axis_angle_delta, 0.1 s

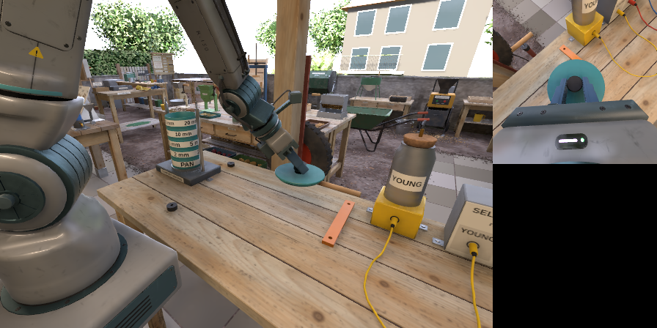R 477 -240 179, 43 -48 -76, -75 -66 -1, 29. Base. Camera -32 -388 408, 79 46 -40, 50 -86 -1

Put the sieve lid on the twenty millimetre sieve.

position: 0.8 5.4 2.0; rotation: 0.10 0.00 1.00 5.0; gripper: 0.0
base: 0.0 0.0 0.0
